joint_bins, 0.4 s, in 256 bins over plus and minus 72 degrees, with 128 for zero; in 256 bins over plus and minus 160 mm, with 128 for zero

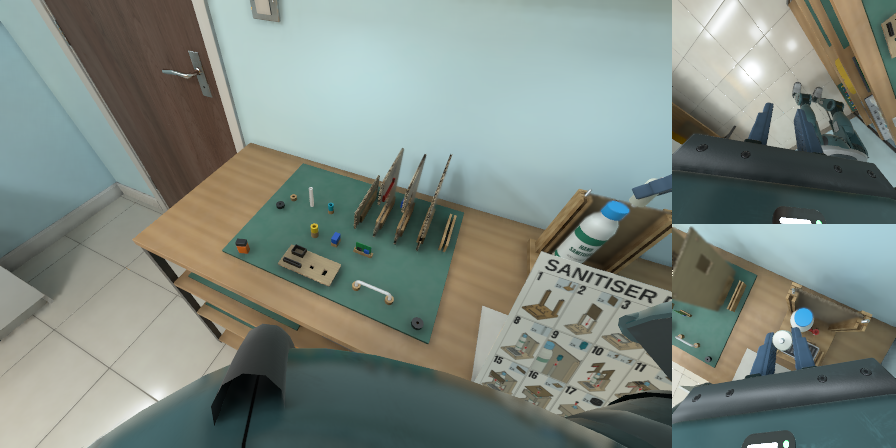R joints 57 111 -67 97 108 -53 164, 356 -609 311, 47 0 -88, 0 -100 0, 22. L joints 144 82 -117 125 111 -108 44, 308 350 416, 0 0 -100, 0 -100 0, 31. Torso joints 489. Base. Head -12 48. Camera 106 -16 635, 65 -14 -74, -21 -98 0

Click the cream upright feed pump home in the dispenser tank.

129 139 122 132 132 132 130 0 128 128 128 128 128 128 128 71 128 128 128 128 128 128
